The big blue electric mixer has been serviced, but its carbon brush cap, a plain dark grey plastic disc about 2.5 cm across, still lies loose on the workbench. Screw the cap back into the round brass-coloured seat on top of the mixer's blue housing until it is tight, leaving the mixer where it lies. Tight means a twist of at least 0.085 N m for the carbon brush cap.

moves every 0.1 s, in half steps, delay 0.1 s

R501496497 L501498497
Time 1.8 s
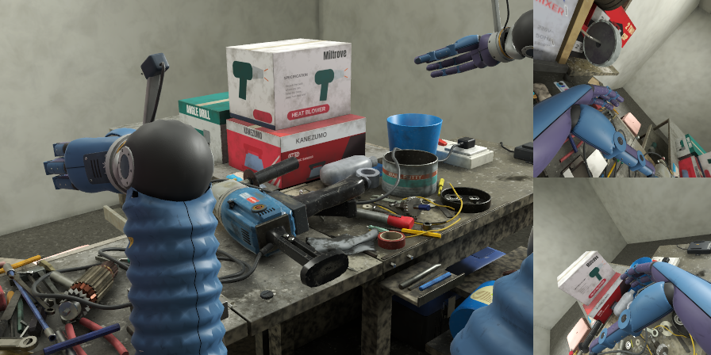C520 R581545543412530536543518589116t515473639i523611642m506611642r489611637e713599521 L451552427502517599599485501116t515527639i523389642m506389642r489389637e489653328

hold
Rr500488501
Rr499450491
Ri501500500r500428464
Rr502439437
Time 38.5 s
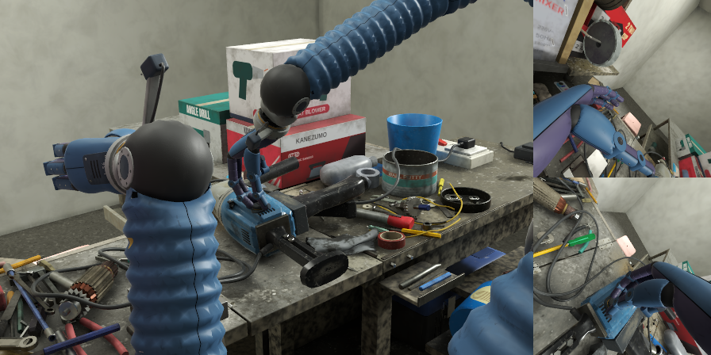C520 R492601495513599504429507570016t514524644i524555643m506555642r491536558e610498519 L451552427502517599599485501116t515527639i523389642m506389642r489389637e490652328

R501496497511572502500
R501498497509554501500
R503498497504534501500
R504498499502522499500
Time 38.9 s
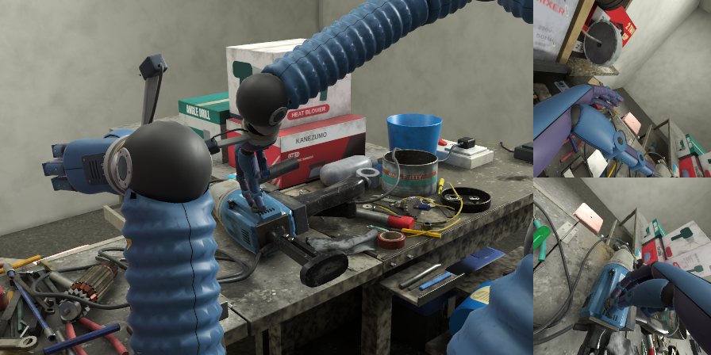C520 R492601495512599504471499596015t513524644i524554642m506555642r491536558e600500514 L451552426502517599599485501116t515527639i523389642m506389642r489389637e490652328

R504498499502520499500t505515500m500495498
R501498497504520499500e473504484
R502496499500498500500
hold
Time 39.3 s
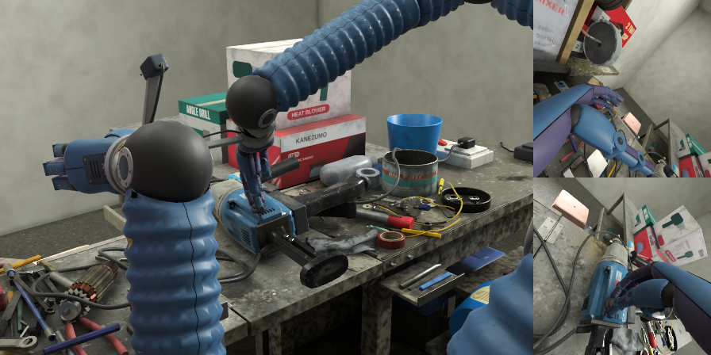C520 R492601495513599504487498599016t513524644i524554642m506555642r491536558e596501511 L451552427502517599599485501116t515527639i523389642m506389642r489389637e490652328

hold
hold
hold
R504498499501510502500
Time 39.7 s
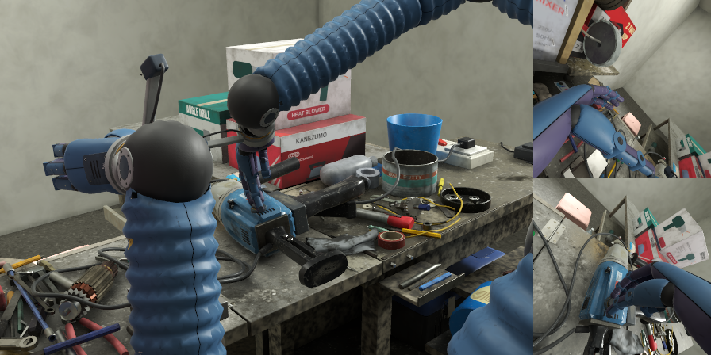C520 R492601495512599504482498598015t514524644i524554642m506555642r491536558e597500512 L451552427502517599599485501116t515527639i523389642m506389642r489389637e490652328

R504498499503522501500
R502498499504532501500
R502496499504538501500
R502498499505540502500
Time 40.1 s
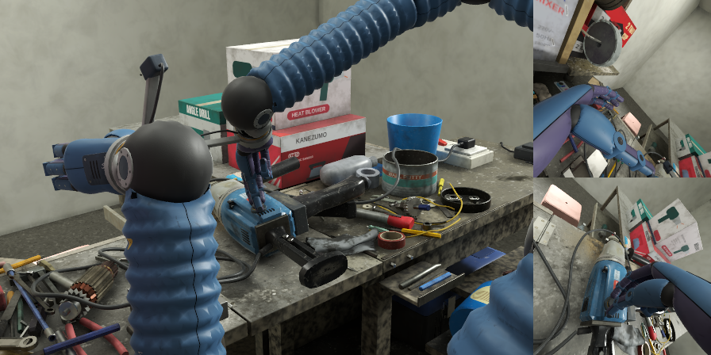C520 R492601495512599504496497600015t513524644i524554642m506555642r491536558e595501511 L451552427502517599599485501116t515527639i523389642m506389642r489389637e490652328

R503498501505540502500t506513500m500495498e466516482
R504498501504536501500
R504498499504528501500
R504498501502516499500t504514500m500494497
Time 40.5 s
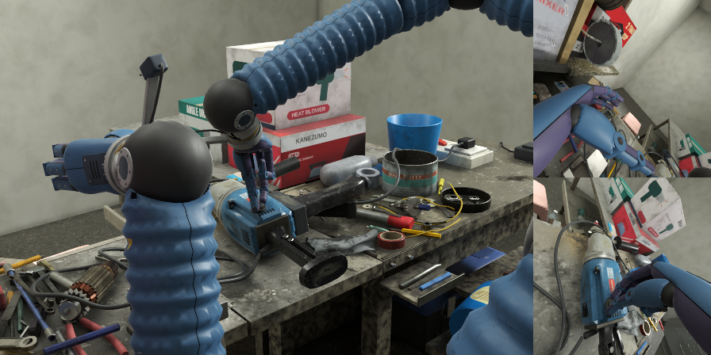C520 R492601495512599503523494597014t515525644i523552641m506556643r491536558e590503508 L451552427502517599599485501116t515527639i523389642m506389642r489389637e490652328

hold
hold
R504496499
hold
hold
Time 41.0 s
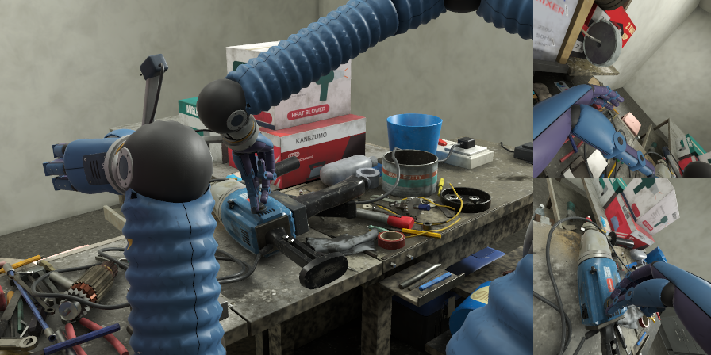C520 R492600495512599503530493595014t515525644i523552642m507556643r491536558e588504507 L451552427502517599599485501116t515527639i523389642m506389642r489389637e490652328

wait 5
Rt502513500i499495498
R503498501500502500500t501506500i499498499m500497498
Rt501500500i499500500m500501500
R504500501t501499500i500501500
R504500501500494500500i500501500m500501500
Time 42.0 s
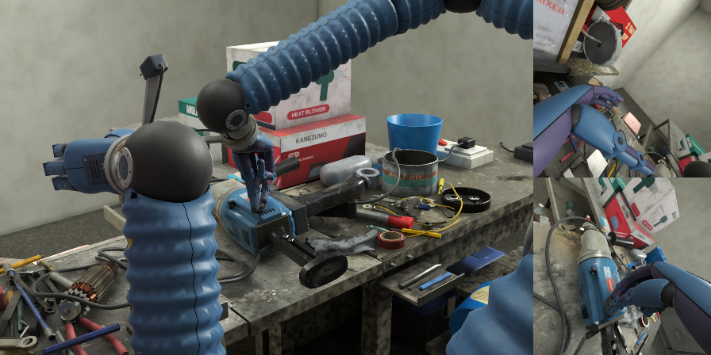C520 R492600495512599503531493595015t514525644i523553642m507556643r491536558e588504507 L451552427502517599599485501116t515527639i523389642m506389642r489389637e490652328

R504500501497474499500t500499500i500502500m500501500
R503498501495450498500t500499500m500502500
R504498501490424497500t500495500i500507500m500506500r500499501e546490529
R504498501489406498500t500493500i501511501m500507500r500498506
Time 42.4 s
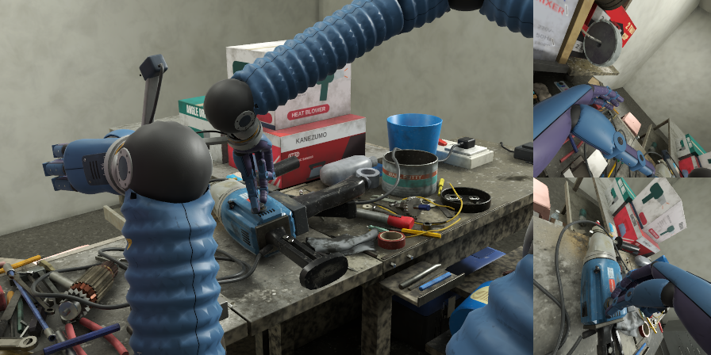C520 R492601495513599504513495599018t515522644i523555641m507558643r491536558e591503509 L451552427502517599599485501116t515527639i523389642m506389642r489389637e490652328

R504496501487398498500t500493500i501510501r500498506e573500547
R504494499487400498500t500498500i500505501r500498507
R502494499489414498500t500502500i500499500m499500500r500498506e563516542
R502496499491432499500i500498500r500498505
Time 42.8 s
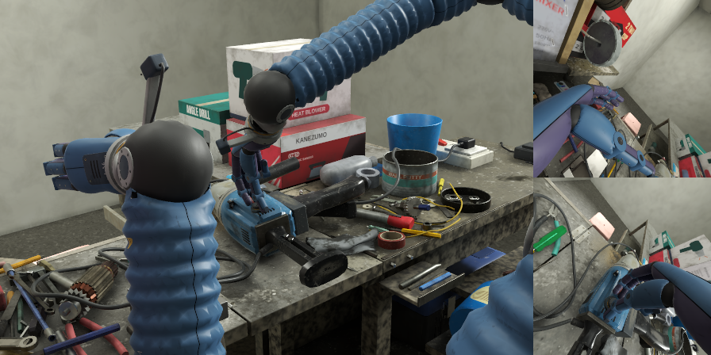C520 R492601495513599504446504584034t515516644i524565642m507565643r491533564e606502518 L451552427502517599599485501116t515527639i523389642m506389642r489389637e489652328

R501494497494460500500r500499504
R502498499t500501500
hold
hold
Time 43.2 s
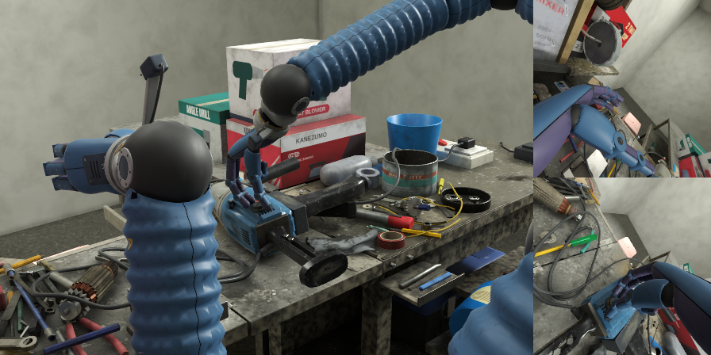C520 R492601495513599504422508562030t515518644i524564642m506564643r491532570e613505523 L451552427502517599599485501116t515527639i523389642m506389642r489389637e490652328

hold
R503496501497500497500t500504500i500496500m500496500
R503498503494500494500t500505500i500494500m500494500
R503498501495500493500t500505500i500494500m500494500
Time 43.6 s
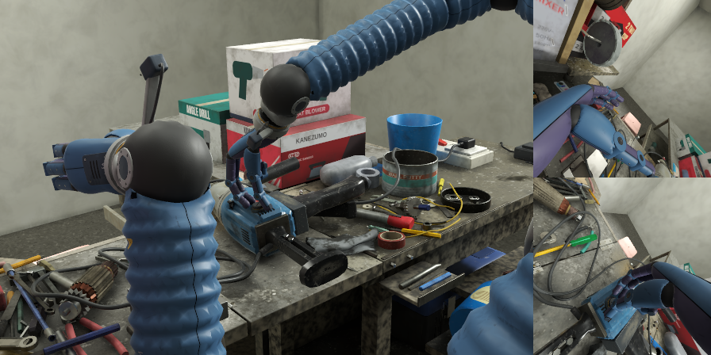C520 R492601495514599503422509562029t515519644i524563642m506563643r491532571e613505523 L451552427502517599599485501116t515527639i523389642m506389642r489389637e490652328

Rt500505500i500494500m500494500
R502496499500500500500t499500500i500494500m500494500
R502496499501502502500t500499500i500499499m500494499
R502496499501508502500t500506500i499497498m500498498r500500499
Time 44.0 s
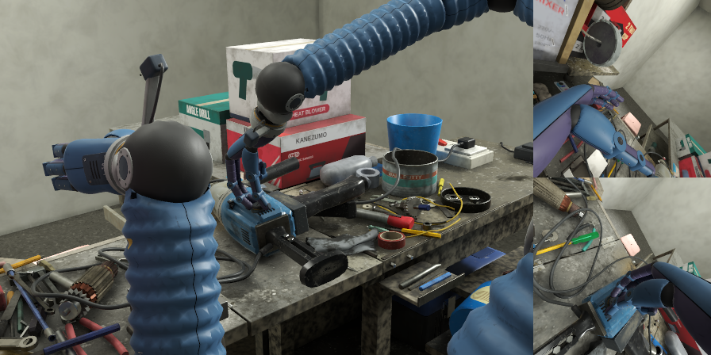C520 R492601495517599501423513562018t515523644i524557643m506556643r491532571e613506523 L451552427502517599599485501116t515527639i523389642m506389642r489389637e490652328

R504496499503518501500t501514500i498495497m500497497r500500496
R504496499504526501500t501516500i499494498m500496497e476492485
R502496499504532501500t501512500r500500496
R503496501504534501500t502510500r500501496
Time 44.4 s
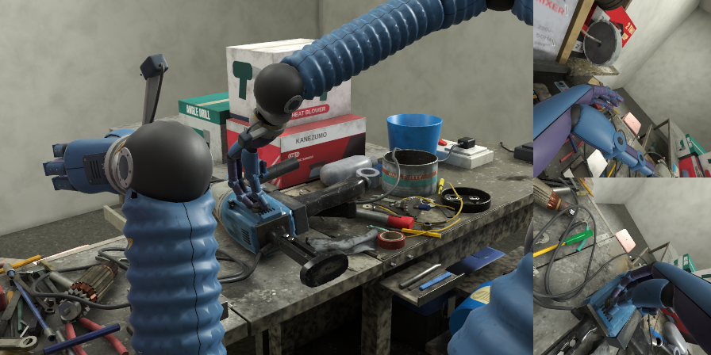C520 R492601495516599500430511571016t514524644i524556642m506556642r491532567e610504521 L451552427502517599599485501116t515527639i523389642m506389642r489389637e490652328

R503496501505536502500t503511500e468496481
R503496501505536502500t504512500m500494497r500501497
R503496501505534502500t505514500i498495498r500501497
R502498499504532501500t506516500i498494498m500493497r500501497
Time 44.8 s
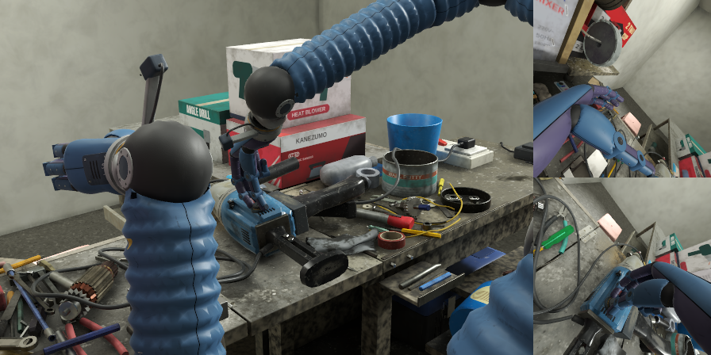C520 R492601495515599499451508587016t512524644i524555642m506556642r491533563e605502518 L451552427502517599599485501116t515527639i523389642m506389642r489389637e490652328

R502498499504530501500r500501497e468500481
Rm500495498r500501497
R502498499502506499500t507515500r500501498
hold
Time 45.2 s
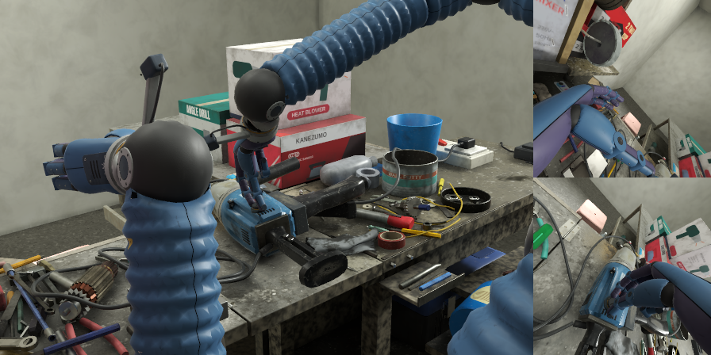C520 R492601495514599499468505595015t512525644i524555642m506554641r491534559e602501515 L451552427502517599599485501116t515527639i523389642m506389642r489389637e490652328

Rt507515500r500501499
hold
R502500499500502500500t508520500i498491497m499493498
R502500499500506500500t508521499m499493497
R502500499501512502500t509522499
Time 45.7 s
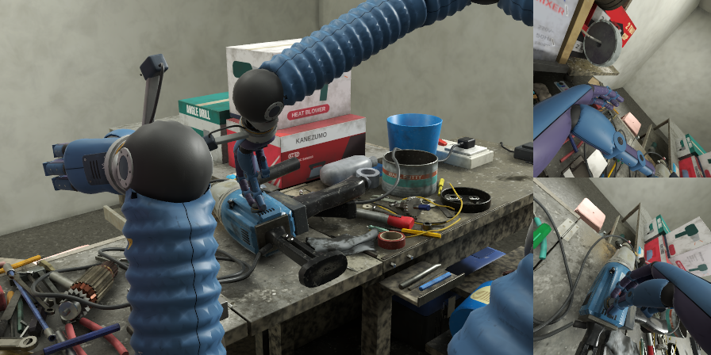C520 R492601495515599499470505595014t512525644i524555642m506554642r491535557e601501515 L451552427502517599599485501116t515527639i523389642m506389642r489389637e490652328

R502500499503520501500i498491496
R503498501504524501500
R503500501504528501500
R503500501503526501500e473504484
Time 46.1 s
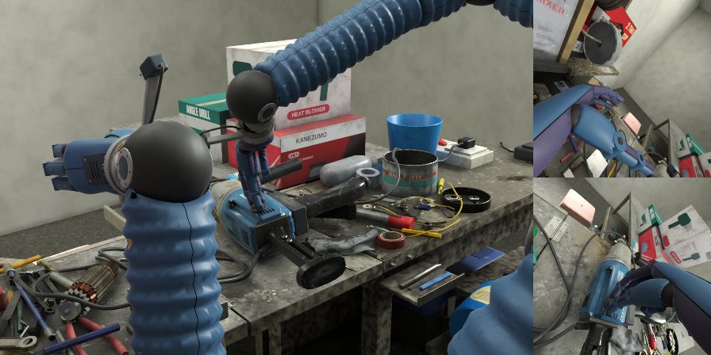C520 R492600495513599499484503599013t515526644i524554641m506554642r491535557e598502513 L451552427502517599599485501116t515527639i523389642m506389642r489389637e490652328

R503502501503522501500
R503500503503516501500t505521499i498494498m500492496
hold
hold
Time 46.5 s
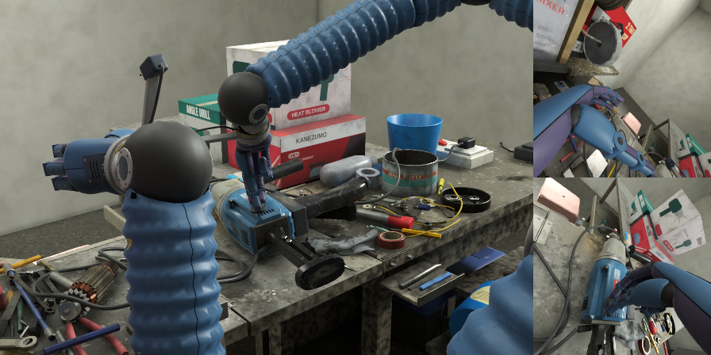C520 R492600495512599499498502600013t515526644i524553641m506555642r491535557e596502511 L451552427502517599599485501116t515527639i523389642m506389642r489389637e489652328

hold
hold
hold
R502496499
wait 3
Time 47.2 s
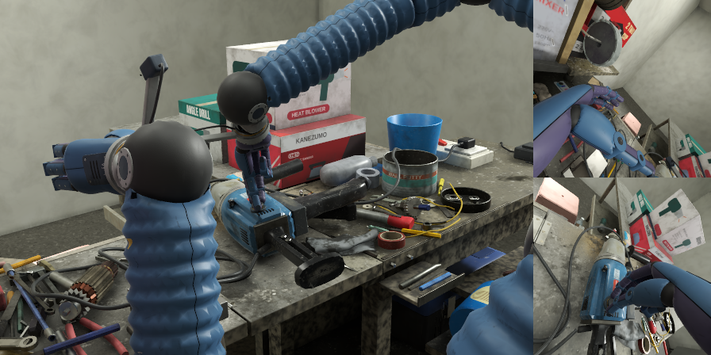C520 R492600495513599499498502600013t515526644i524553641m506555642r491535557e595501511 L451552427502517599599485501116t515527639i523389642m506389642r489389637e489652328

R502496499
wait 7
R504500501t504515500i499495498m500492496
R505502502502502499500t502506500i500498499m500497498
Rt500499500i500501500m500501500
R503500501500500500500
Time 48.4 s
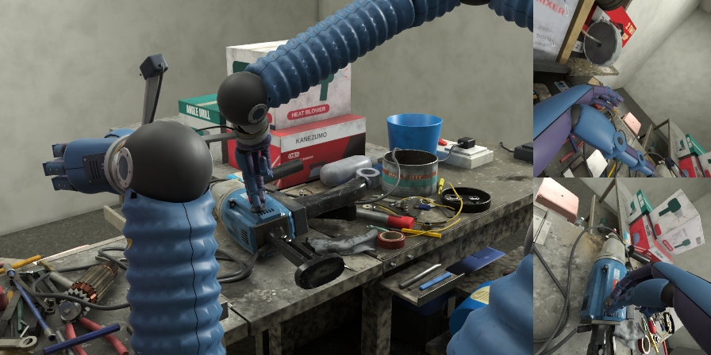C520 R492600495513599499498501600014t515525644i524553641m506555642r491535557e595501511 L451552426502517599599485501116t515527639i523389642m506389642r489389637e489652328

R503492501i500502500m500502500
R503478501t501500500i500502500m500502500
R500462500t501498500i500503500m500503500
R499450498503500501500t500494500i500507500m500507500r500499503
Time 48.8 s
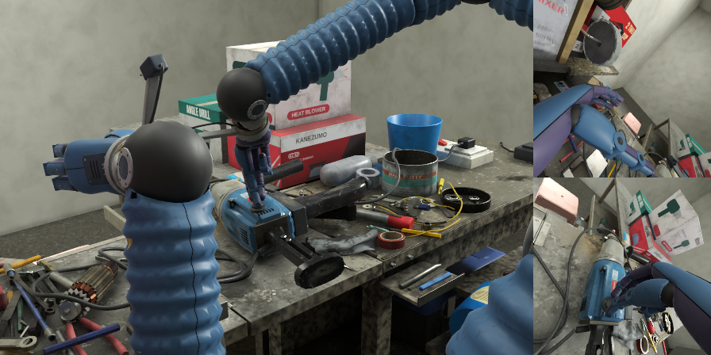C520 R492598495513599499498501600017t515525644i524556641m506557642r491535557e596501511 L451552427502517599599485501116t515527639i523389642m506389642r489389637e489652328

R502436493509500507500t500491500i500510501m500509500r500497507e503464484
R506426492517500513500t500489500i500512501m500511500r500497509e508452480
R513422487523500517500t500489500i500511501m500510500r500498508e514444478
R518426485525500519500t500489499i500511500m500510500r500499506e516446478
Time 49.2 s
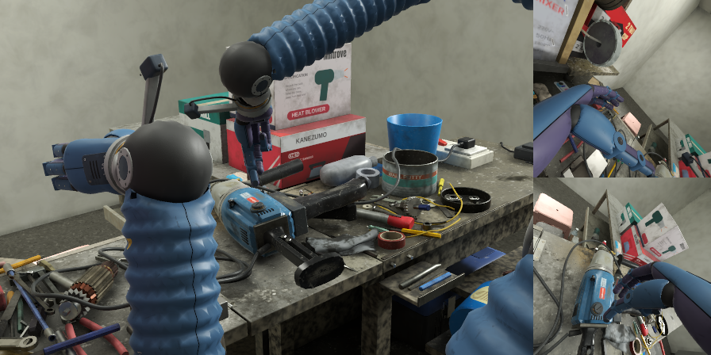C520 R492585495506600508498493600039t515514644i524568642m506569642r491532565e598493509 L451552427502517599599485501116t515527639i523389642m506389642r489389637e489652328

R520434485523500517500t500489499i500511500m500510500e514452478
R521448486520500514500t500489498i500511500m500511500e511464483
R518460490514500510500t500490498i500509500m500510500e508474487
R514472491511500507500t500494499e503484490
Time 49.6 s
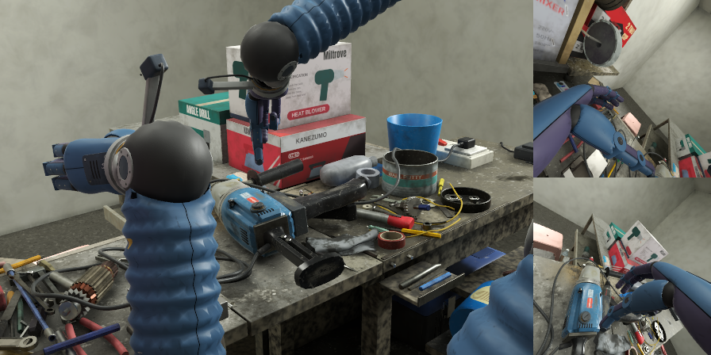C520 R495572492494597523500477597066t515500643i524582643m506582642r491531570e603481505 L451552427502517599599485501116t515527639i523389642m506389642r489389637e489652328

R511486494e498494494
hold
hold
R502498499
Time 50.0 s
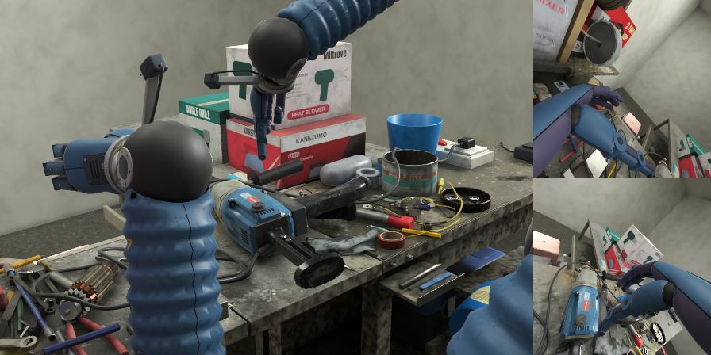C520 R496570492492596527501473596075t515496642i524585642m506586642r491531570e604478503 L451552427502517599599485501116t515527639i523389642m506389642r489389637e489652328

hold
hold
hold
hold
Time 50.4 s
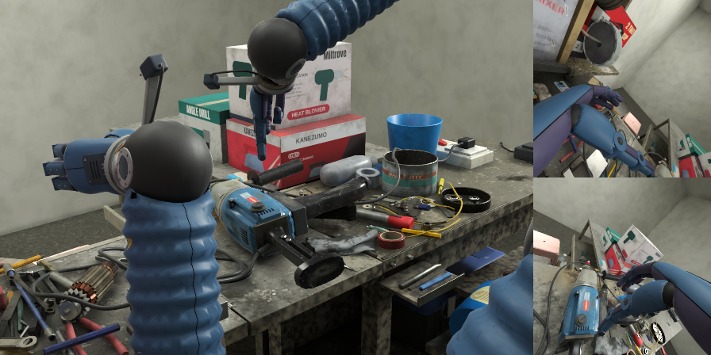C520 R496570492493596527500473596075t515496642i524585642m506586642r491531570e604478503 L451552427502517599599485501116t515527639i523389642m506389642r489389637e489652328

hold
hold
hold
hold
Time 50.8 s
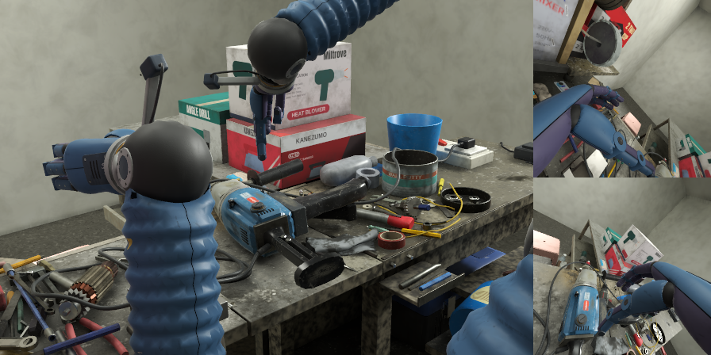C520 R496570492493596527500473596075t515496642i524585642m506586642r491531570e604478503 L451552427502517599599485501116t515527639i523389642m506389642r489389637e489652328

done
